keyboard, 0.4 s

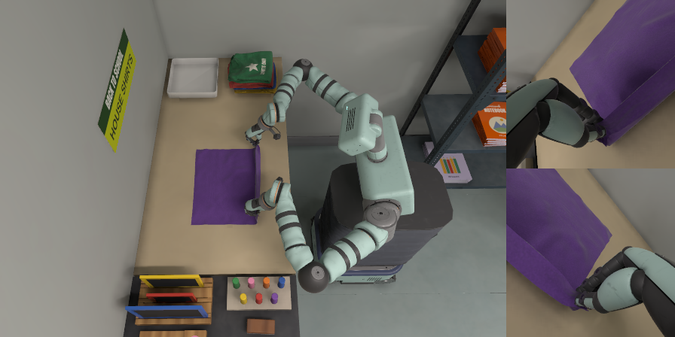R -11 1262 883, 8 100 0, -100 8 -1, 0, tips 12 32 105, 18 41 105, 3 39 105. L -11 1262 567, 7 100 0, 100 -7 0, 0, tips 12 -32 104, 18 -41 105, 5 -40 104. Base. Camera 2129, -1 86 52, 100 1 0

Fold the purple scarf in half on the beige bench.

R> a23 r23 l2 L> a22 r22 l2
